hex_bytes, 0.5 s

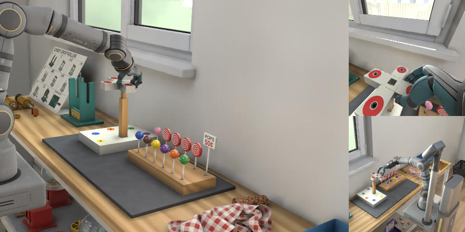R -151 294 1442, -35 80 49, 82 1 57, 31, tips 13 16 105, 18 59 105, 3 59 106. Base. Camera 546, 1 26 96, 100 -5 0

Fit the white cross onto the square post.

82A8B28E980F80D7FDCDE800800800800800800800800800800800800
